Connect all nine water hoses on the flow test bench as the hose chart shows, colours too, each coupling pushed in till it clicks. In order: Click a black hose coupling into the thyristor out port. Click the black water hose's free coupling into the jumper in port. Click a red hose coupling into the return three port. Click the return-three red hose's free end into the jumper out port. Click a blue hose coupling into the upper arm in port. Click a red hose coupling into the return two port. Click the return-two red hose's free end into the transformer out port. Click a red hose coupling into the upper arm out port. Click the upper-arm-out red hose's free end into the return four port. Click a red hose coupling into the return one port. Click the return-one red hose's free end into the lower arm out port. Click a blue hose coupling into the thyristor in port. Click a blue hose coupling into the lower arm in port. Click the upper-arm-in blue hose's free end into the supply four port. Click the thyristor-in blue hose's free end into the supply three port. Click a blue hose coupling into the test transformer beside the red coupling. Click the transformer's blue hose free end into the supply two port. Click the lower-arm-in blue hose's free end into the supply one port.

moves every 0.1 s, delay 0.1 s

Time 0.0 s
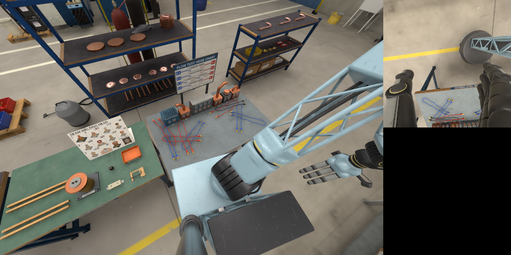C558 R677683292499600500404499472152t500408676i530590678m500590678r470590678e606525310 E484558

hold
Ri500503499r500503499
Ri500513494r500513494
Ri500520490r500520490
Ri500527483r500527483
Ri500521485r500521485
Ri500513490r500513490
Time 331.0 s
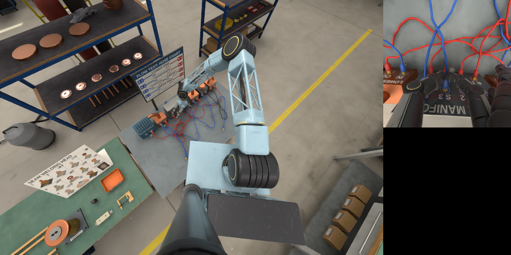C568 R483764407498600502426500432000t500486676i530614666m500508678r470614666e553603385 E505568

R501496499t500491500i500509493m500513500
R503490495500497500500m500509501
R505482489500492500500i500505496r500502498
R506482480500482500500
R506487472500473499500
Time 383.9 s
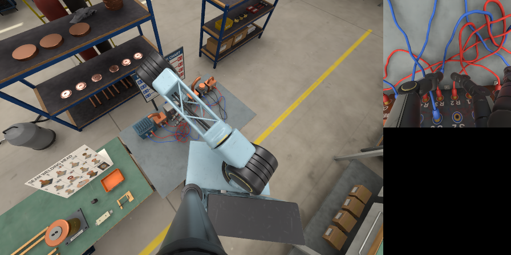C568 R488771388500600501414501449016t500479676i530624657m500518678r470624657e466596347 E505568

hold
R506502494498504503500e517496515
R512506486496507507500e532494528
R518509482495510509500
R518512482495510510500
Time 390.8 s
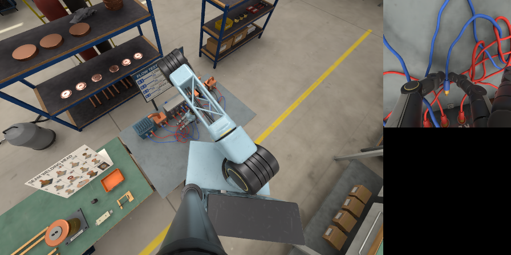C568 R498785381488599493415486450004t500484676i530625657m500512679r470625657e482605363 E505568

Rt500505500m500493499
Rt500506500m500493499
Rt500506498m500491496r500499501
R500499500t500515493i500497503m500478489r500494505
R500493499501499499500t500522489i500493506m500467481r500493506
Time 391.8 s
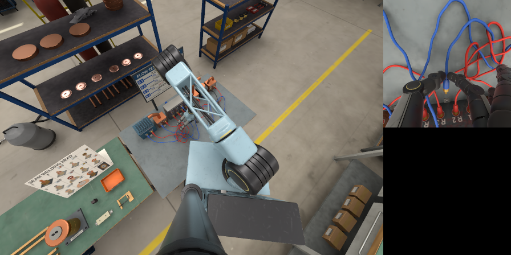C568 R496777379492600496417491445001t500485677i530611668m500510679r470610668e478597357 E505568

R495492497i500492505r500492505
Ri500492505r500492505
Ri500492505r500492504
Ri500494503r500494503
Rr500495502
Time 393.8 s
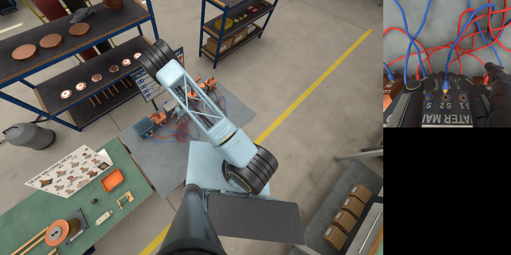C568 R479765391492599509422500437001t500485677i530594676m500510679r470594677e472587349 E505568

hold
hold
hold
R499500503500498500500
R497501507499496500500
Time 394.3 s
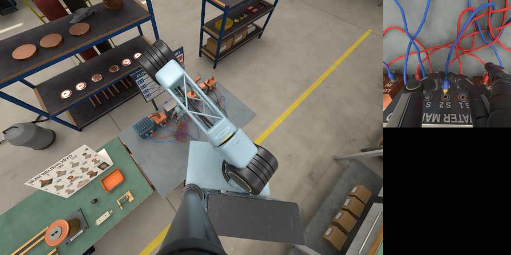C568 R479765392492599510423500436001t500485677i530594676m500510679r470594677e471587348 E505568

R495501508499496500500
R494500508500497500500
R494500506
R495500506
R496500506
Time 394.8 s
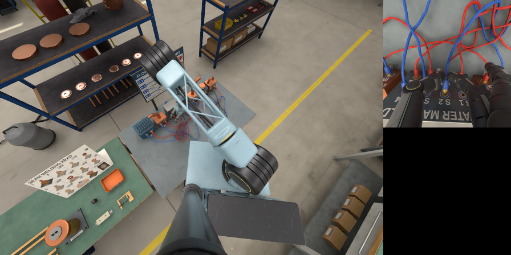C568 R476766395492599509426500433001t500485677i530594676m500510679r470594677e472588349 E505568

R497499505
R497499503
hold
hold
hold
R499499502
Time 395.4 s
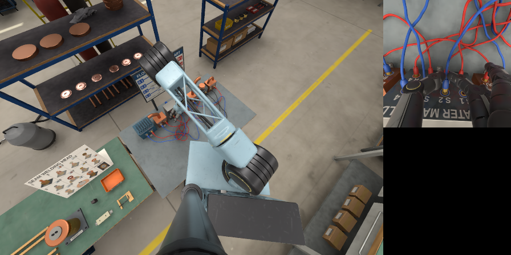C568 R476766396492599509426500433001t500485677i530594676m500510679r470594677e471589349 E505568

R498499503
R497499505
R496499506500499500500
R494499507
R493500508
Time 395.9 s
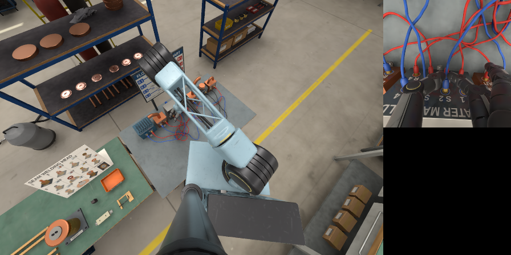C568 R475765398492599508426500432001t500485677i530594676m500510679r470594677e470590348 E505568

R492499510
R491499511
R491498510501500501500
R493499507
R499499502
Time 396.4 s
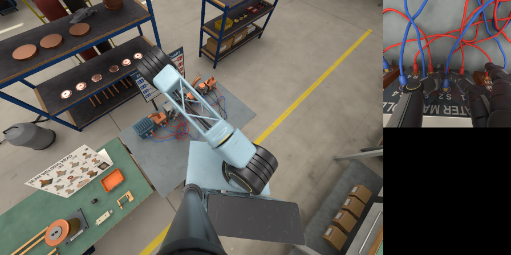C568 R473765399493599508426500433001t500485677i530594676m500510679r470594677e468591347 E505568

R503499497
R502499497
hold
R501500500
Rt500522489m500467482
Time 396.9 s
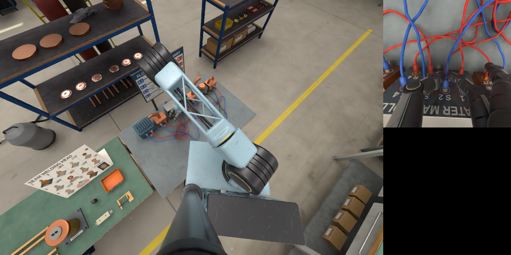C568 R474765398492599509426500433001t500485677i530594676m500509679r470594677e470589348 E505568

Rt500517493i500498501m500475488r500498500
Rt500513495m500480492
Rt500511495i500502499m500483492r500502499
R500499500t500504497i500514493m500494496r500514493
R500498500t500495498i500522488m500507498r500523488
Rt500492499i500523486m500511499r500519489
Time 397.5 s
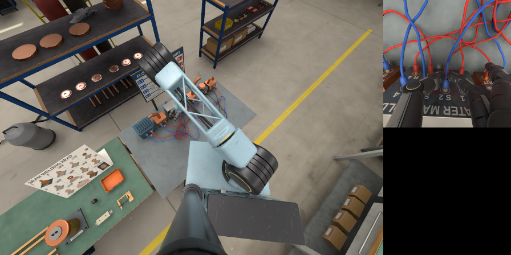C568 R474765398492599509426500433002t500484677i530598675m500510679r470597675e470589348 E505568

R504495496500501500500t500491500i500518487m500511500r500516489
R511490488500504500500t500495500i500511491m500507500r500510491
R517486483500511500500m500502500r500510491
R522486481499522500500
R525489482499530499500r500505496
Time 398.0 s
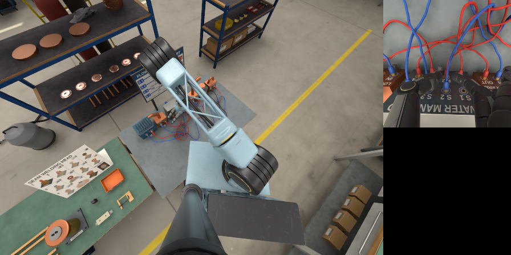C568 R478761394492599509422500438021t500477676i530624658m500521678r470619662e473584348 E505568

R527492484498534499500r500505496
R529495486498536499500r500504496
R531497488498536500500r500501498
R532499489499536500500r500502498
R532501489499536500500r500503497e520496514
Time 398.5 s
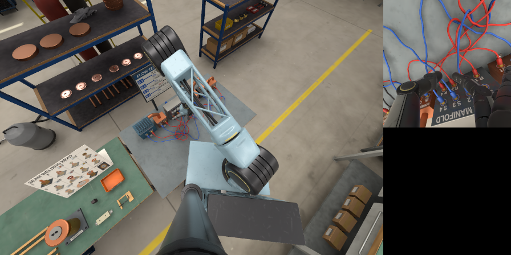C568 R492757386499600510400500493021t500477676i530625657m500521678r470622659e479577350 E505568

R531502490498536500500r500503497e524497517
R532503492498536500500r500505496e528498520
R533503493499536500500r500503497e531499521
R533504492499536501500r500504497e533500521
R533504492499536501500e533500520
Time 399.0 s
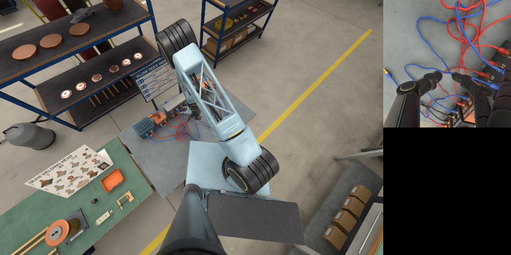C568 R508759382505600507417500555021t500477676i530625657m500521678r470623658e490576358 E505568

R533504492499536501500e533501519
R533504493499536501500e534501518
R533504493499535501500e535502518
R533504493499535501500e536502517
R533503493499536501500e537502516
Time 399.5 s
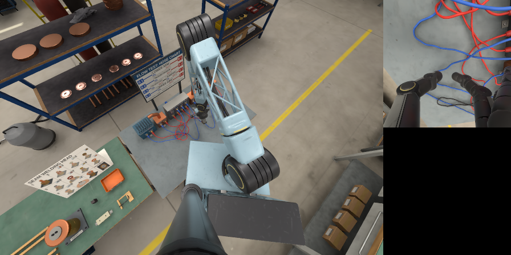C568 R527761377506600502473500596021t500477676i530625657m500521678r470624658e509577369 E505568

R533504492500536501500e539503515
R533504492500536501500e541503514
R534504492500536502500e542504513
R534504492500536502500e542503512
R533504492500536501500e542504510
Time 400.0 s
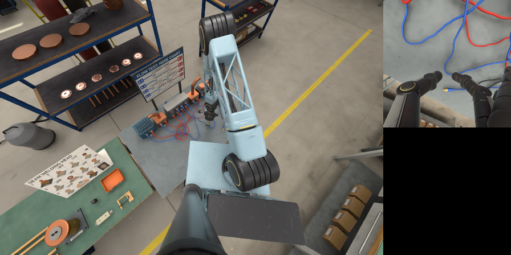C568 R542762374504600498531500595021t500477676i530625657m500521678r470624658e525578375 E505568

R533504491500536501500e545504509
R533504492501536501500e546504507
R534505492501536501500
R533507492501536501500
R532508491501536501500
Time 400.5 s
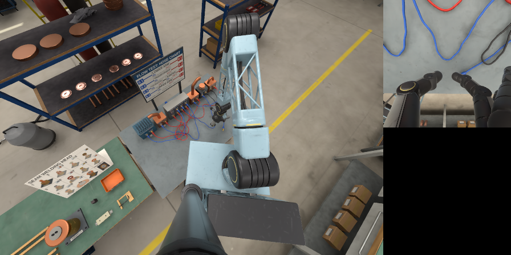C568 R558765370501600498583500556021t500477676i530625657m500521678r470624658e548580379 E505568

R531511491501536500500
R530514492501535500500
R526518493501534500500
R521523494501533500500
R514528496501526500500
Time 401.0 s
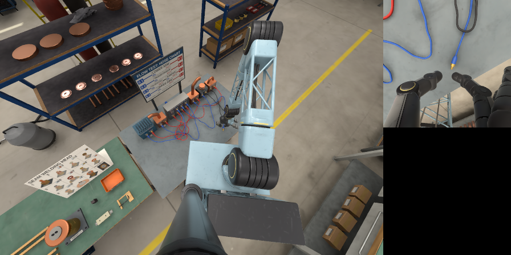C568 R575772365500600499599500490021t500477676i530625657m500521678r470624658e574590380 E505568

R507529498501515500500
R502523499501506500500e503525505
hold
R499502500
hold
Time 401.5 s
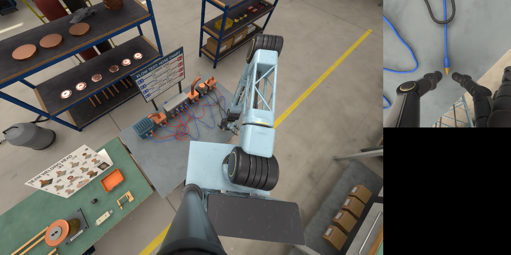C568 R577783364500600500595500470021t500477676i530625657m500521678r470624658e578599382 E505568

R500500500500500500500
R502501506500498500500t500503500m500497500
R504502516500495500500i500499500m500496499r500500499
R507505525500493499500t500509497i500496504m500486495r500498502
R507510528500493499500t500502500i500501500m500498500r500501499
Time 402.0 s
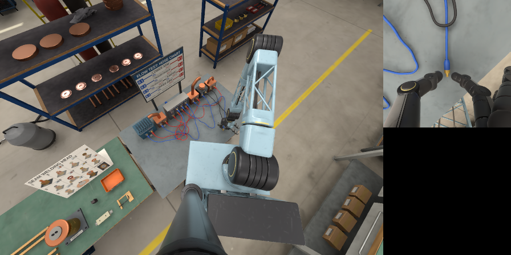C568 R578783367500600500596500473017t500478676i530624657m500519678r470623658e578599382 E505568

R506515523500495500500t500504499i500499501m500495499r500502498
R504518513500497500500t500510497i500496503m500487495r500499501
R502515504t500498501i500502498m500504502r500504496
R500507502
hold
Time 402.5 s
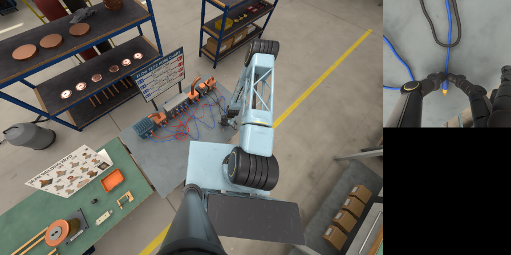C568 R580790376500600500598500480000t500486674i530621660m500508675r470620661e578606383 E505568

Rt500494502i500501499
Rt500495502m500504501r500503497
Rt500494502
Rt500500502m500498501
R500501498t500502501m500496500r500504496
Rt500503501m500495500
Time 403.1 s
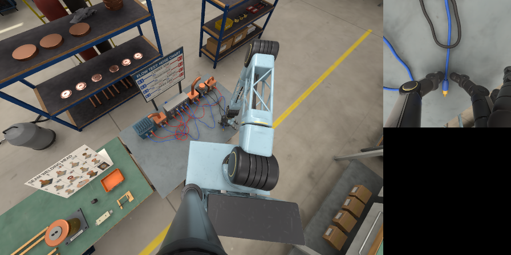C568 R581790377500600500598500480011t500482675i530624657m500516678r470620661e579605383 E505568

R500502498t500504500m500495500
R500503498t500505500m500495500
Rt500505500m500495500
Rm500495500
Rt500505500m500494500
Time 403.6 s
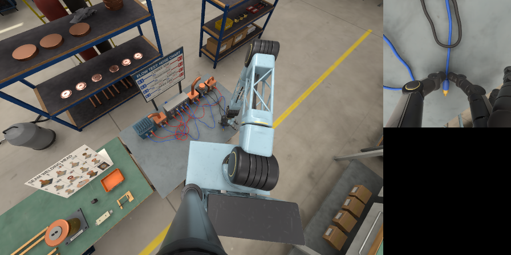C568 R581790376500600500598500480001t500486676i530624657m500510679r470620661e579605383 E505568

Rt500506499m500493499
Rt500507499
Rt500507497i500499501m500490495r500504496
Rt500515493i500495505m500478489r500501499
R501502499t500522489i500493506m500467481r500497502
